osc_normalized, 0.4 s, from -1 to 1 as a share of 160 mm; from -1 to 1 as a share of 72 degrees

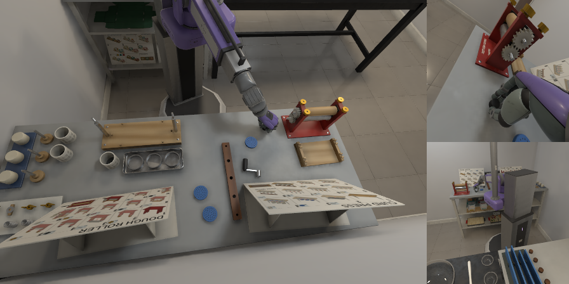R 662 91 877, 0 0 -100, 71 71 0, 15, tips 15 32 122, 23 62 123, 6 62 123, -8 30 74, -17 31 65. Base. Camera 949 -412 1705, -35 26 -90, 47 88 7

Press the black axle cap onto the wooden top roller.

[0.000, 0.000, 0.000, 0.000, 0.000, 0.000, 1.00, 0.000, 0.008, -0.006, 0.000, 0.000, 0.000, 0.000, 0.000, 0.000, 0.002, -0.008, -0.027, -0.001, -0.008, -0.026, 0.000, 0.000, 0.000]
